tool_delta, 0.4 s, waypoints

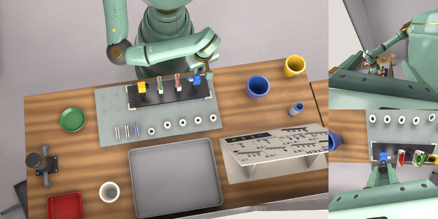R 140 1148 518, 0 100 0, -91 0 -41, 24. L 315 845 693, -95 7 -30, -25 42 87, 110. Base. Camera 1367, 1 96 30, 100 -1 0

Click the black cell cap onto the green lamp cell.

R501500503500500500476 L500500500 B500500500
